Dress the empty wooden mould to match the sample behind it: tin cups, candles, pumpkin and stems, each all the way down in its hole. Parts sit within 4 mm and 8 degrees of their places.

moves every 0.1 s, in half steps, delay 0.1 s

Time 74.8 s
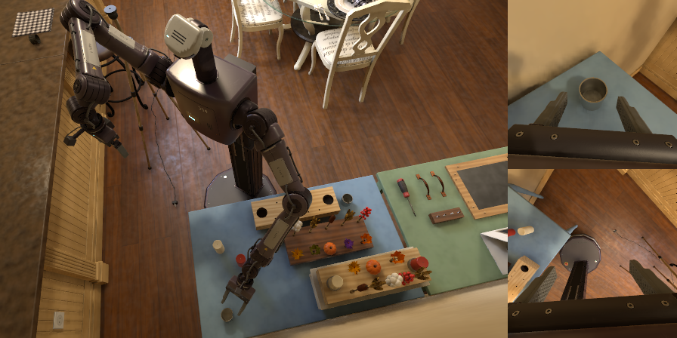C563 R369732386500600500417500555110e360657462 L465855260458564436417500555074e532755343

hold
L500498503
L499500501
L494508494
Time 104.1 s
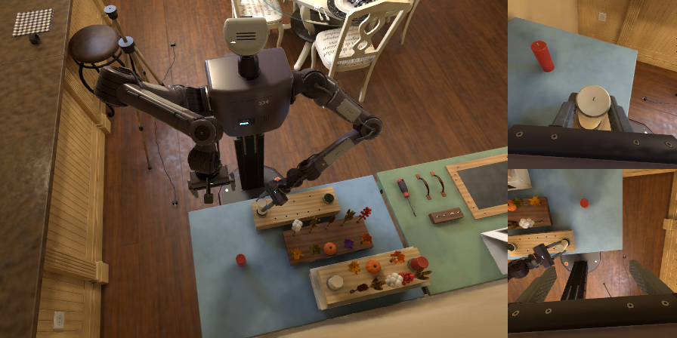C563 R462732342500600500402500481110e402657389 L498833365431564466456501590043e607756422

L499518501500500500500
L500522503
L500530503
L500534503
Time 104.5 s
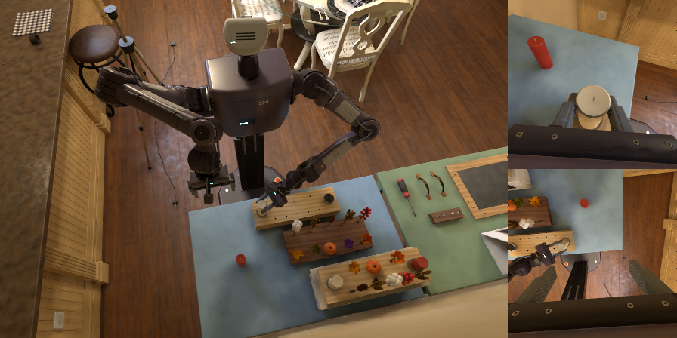C563 R462732342500600500402500481110e402657389 L498839365431564466456500590043e605759422

L501534501
L501534501
L500530503
L500516503
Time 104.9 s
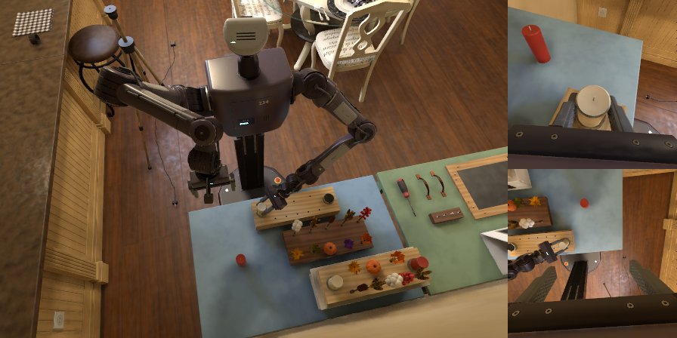C563 R462732342500600500402500481110e402657389 L498846365431564466456500590043e602762421

L500504503
hold
hold
L499500501500500500517
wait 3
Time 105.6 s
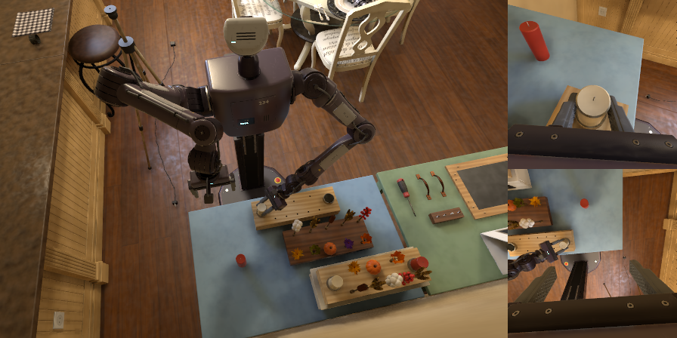C563 R462732342500600500402500481110e402657389 L498847365431564466456500590050e602762421

hold
hold
hold
hold
L511484509
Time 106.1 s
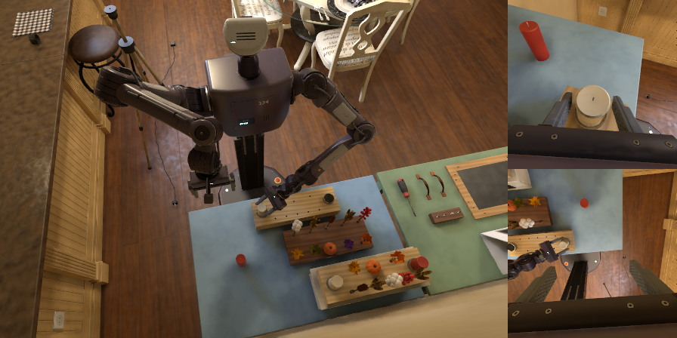C563 R462732342500600500402500481110e402657389 L498847365431564466456500590060e602762421

L522466514
L532454516
L532452516500500500506
L518458504500496500500
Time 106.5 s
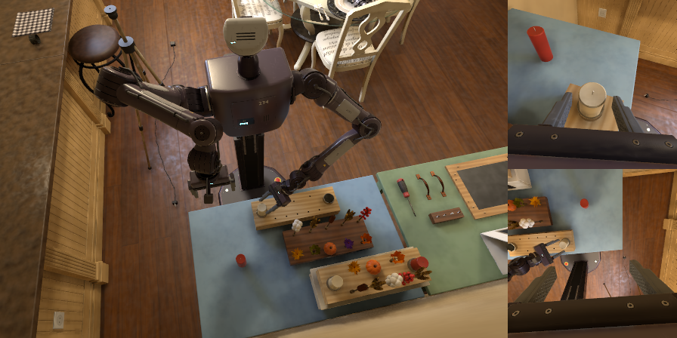C563 R462732342500600500402500481110e402657389 L504838368431564466456500590060e609755426

L499466487500490500500
L474470459500484500500
L455476435500478500500
L444482420500474500500
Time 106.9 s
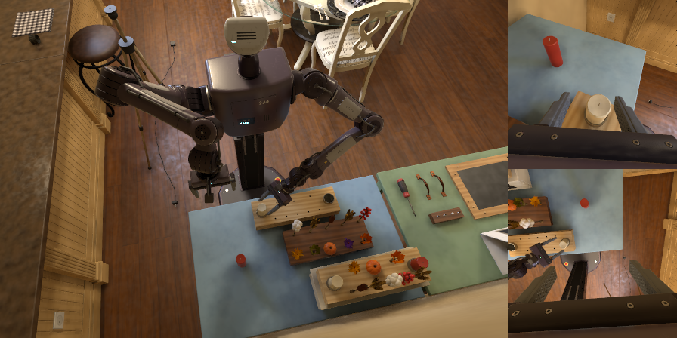C563 R462732342500600500402500481110e402657389 L498831358437564457444500583066e606757422

L444488415500470500500
L448498413501468499500
L454510413500468497500
L461524412499470499500
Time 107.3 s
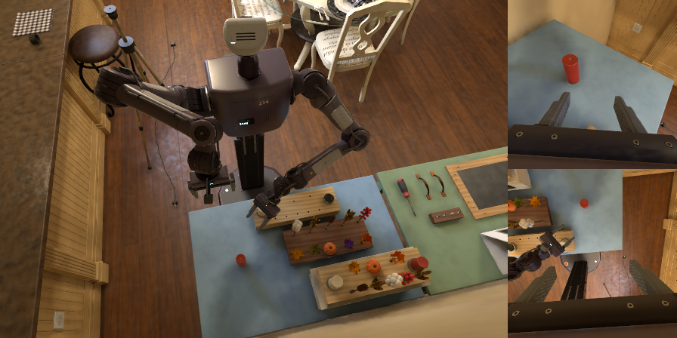C563 R462732342500600500402500481110e402657389 L488832340447565445428500569066e592767412

L471536413500474500500
L475542415500480500500
L477544419497486500500
L481536438497492500500
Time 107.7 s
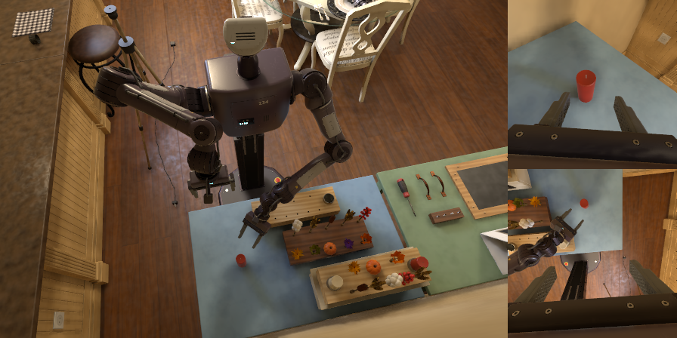C563 R462732341500600500402500481110e402657390 L481842319457565437418500557066e575773403

L486526460499494501500
L494514483
L501504499
hold
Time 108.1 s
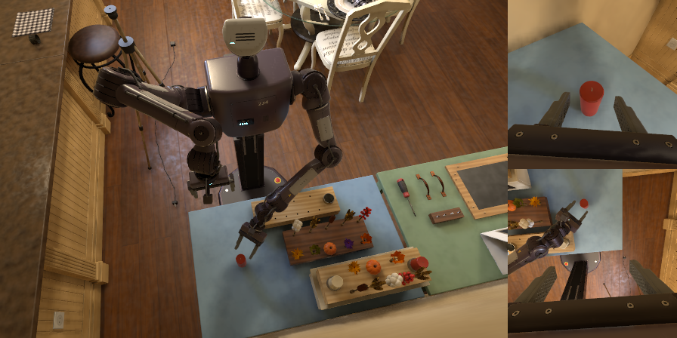C563 R462732342500600500402500481110e402657390 L479844315458564436416500555066e569774401

hold
L496512493
L489526483
L485532479
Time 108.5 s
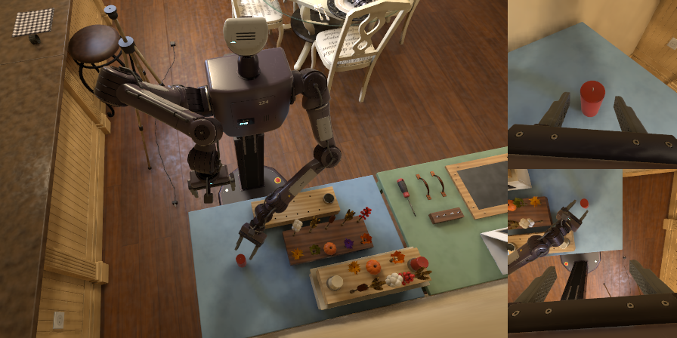C563 R462732342500600500402500481110e402657390 L478847313458564436416500555066e566775400

L485534476
L487532479
R501498504 L490528484
L496516493
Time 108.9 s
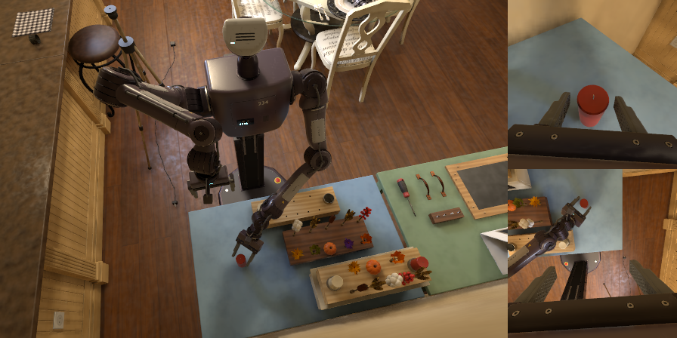C563 R462732342500600500402500481110e402657390 L474855308458564436416500555066e556775397

hold
hold
L503498503500500500471
hold
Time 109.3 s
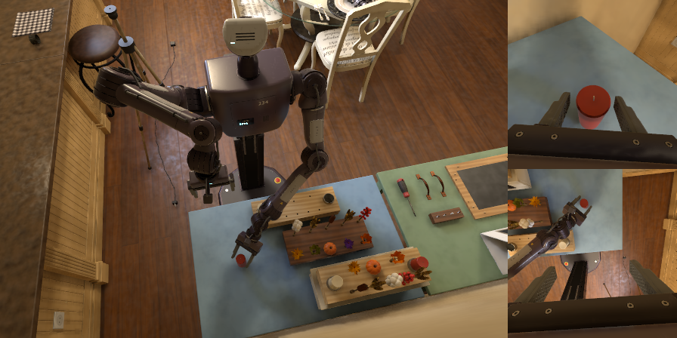C563 R462732342500600500402500481110e402657390 L474856308458564436416500555066e555775397

hold
hold
hold
hold
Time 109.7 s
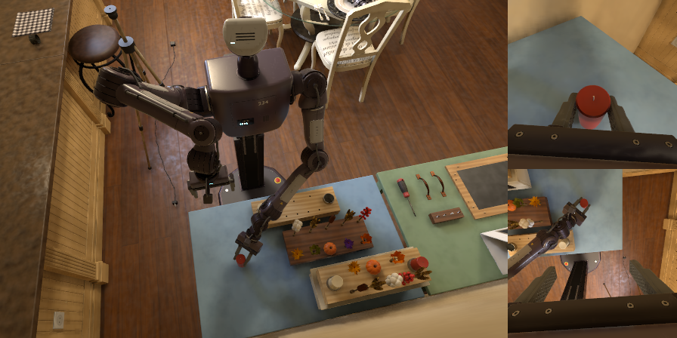C563 R462732342500600500402500481110e402657390 L474856308458564436416500555043e555775397

hold
L500498503500500500493
L500498503500500500504
hold
L503498503
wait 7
L503478503
L506458506
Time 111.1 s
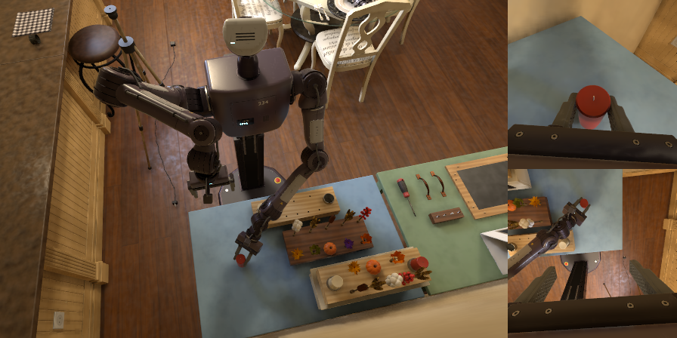C563 R462732341500600500402500481110e402657390 L475853308458565436416500555043e556775397

L518452521
L536458543
L555460561
L564460574e590494549
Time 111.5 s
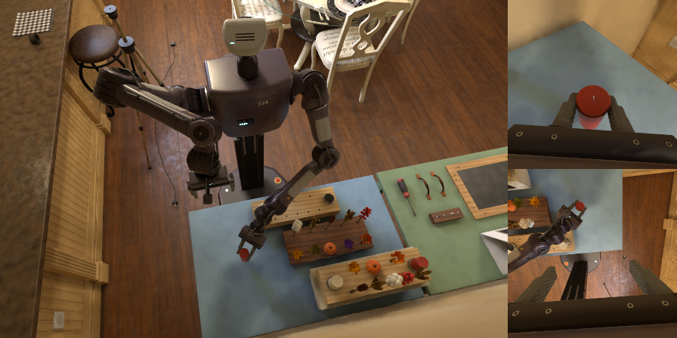C563 R462732342500600500402500481110e402657390 L484844318458565436416500555043e572774401

L570464580
L571466578
L573470577
L576472574
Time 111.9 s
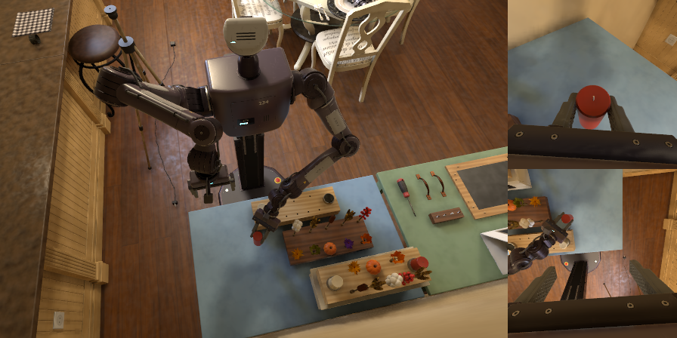C563 R462732342500600500402500481110e402657390 L500837335458565436416500555043e592769414

L579474574
L580474573
L583476570
L586478567499502499500
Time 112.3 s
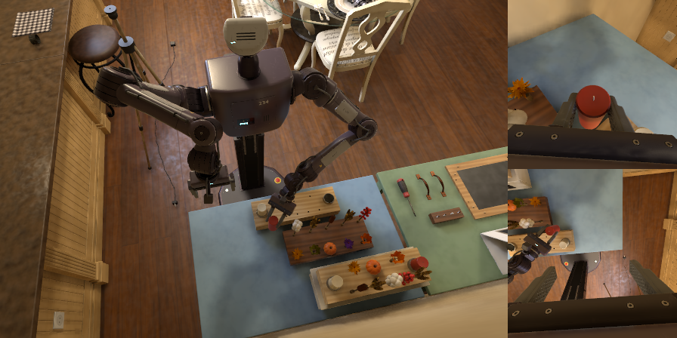C563 R462732342500600500402500481110e402657389 L519831350458565436417500555043e608758428

L586480564
L589482562
L591486556500502500500
L593488555
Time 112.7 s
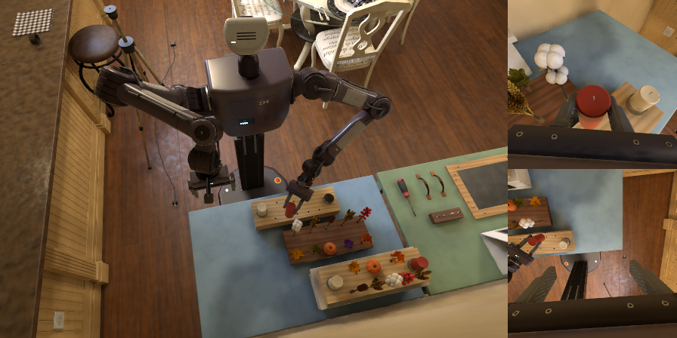C563 R462732342500600500402500481110e402657389 L539828363457565437417501556043e618741443

L594490553
L597494548499502501500
L597498545
L599500543500500500500
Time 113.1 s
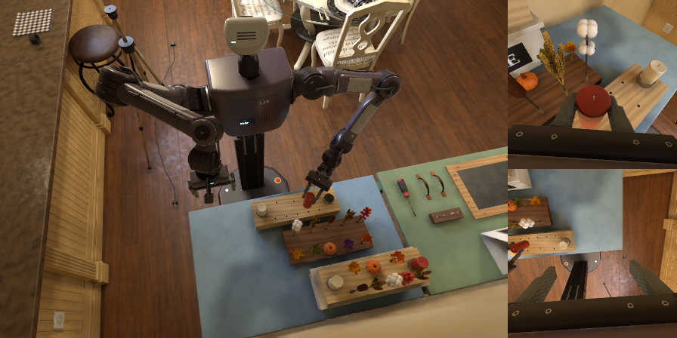C563 R462732342500600500402500481110e402657389 L561827373456564437418500557043e621725453

L599506540
L596510538
L575516528
L549518519499498499500
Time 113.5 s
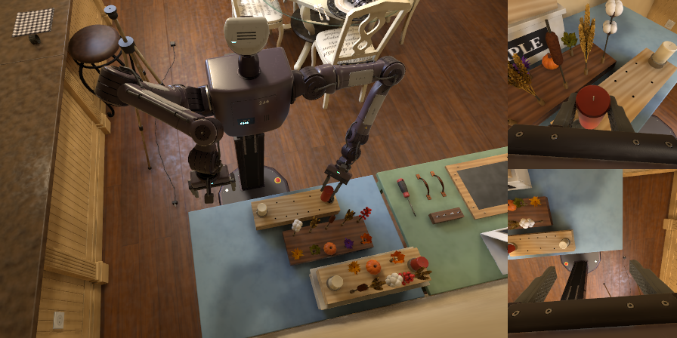C563 R462732342500600500402500481110e402657389 L579829379456564437418500557043e621717457

L521512510
L504502504
hold
hold
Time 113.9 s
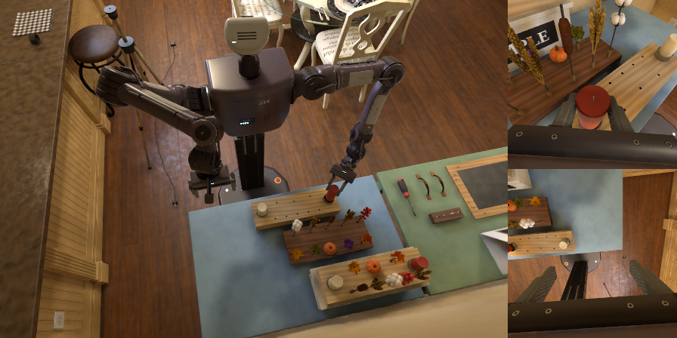C563 R462732342500600500402500481110e402657389 L582831380457564436417501556043e621717457

hold
hold
hold
L496498501
L494498500
